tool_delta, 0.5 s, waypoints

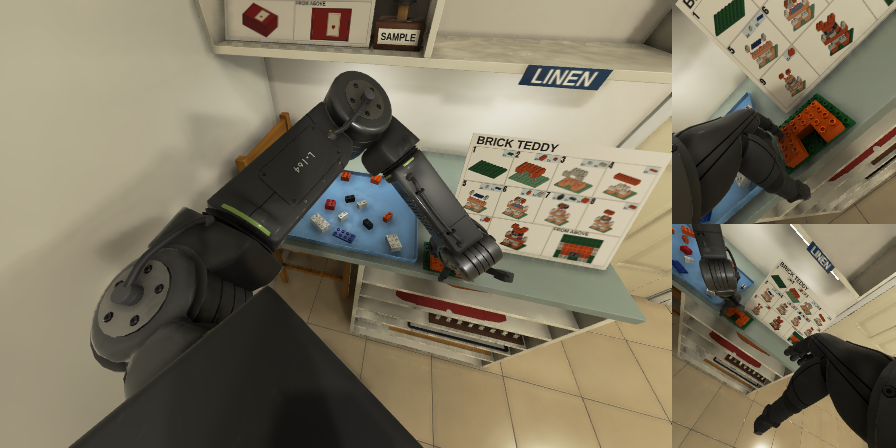R 379 245 -23, 0 100 0, 34 0 94, 81, tips 13 -10 103, 18 89 104, 3 90 105, -11 90 102, -24 88 86. L 265 492 300, 1 100 0, -29 0 -96, 48, tips 13 2 104, 13 -80 106, 5 -36 60, -8 -33 52, -18 -33 46. Base. Head 43 49. Camera 540, 0 75 66, 100 0 0

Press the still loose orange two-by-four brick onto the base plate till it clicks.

R501501500500500500500t500500500 L499511518500500500501t500500500i499500500m500499502r500500504l500500502 B500499501 E499500
